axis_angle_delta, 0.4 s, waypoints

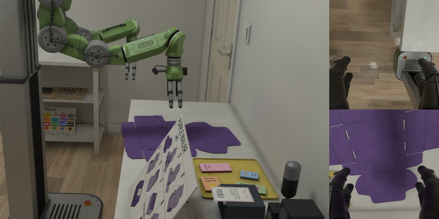R 552 -139 170, 7 0 -100, 0 100 0, 126, tips 18 -74 147, 18 74 147, -18 74 147, -18 -74 147. L 349 398 125, 0 0 -100, 0 -100 0, 126, tips 18 74 147, 18 -74 147, -18 -74 147, -18 74 147. Base. Camera 420 -1680 689, 6 94 -34, 100 -4 5

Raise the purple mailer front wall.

right position: 0.0 0.0 -3.5; thumb: 0.0 0.0 0.0; index: 0.0 0.0 0.0; middle: 0.0 0.0 0.0; ring: 0.0 0.0 0.0
left position: 0.0 0.0 -3.5
base: 0.0 0.0 0.0
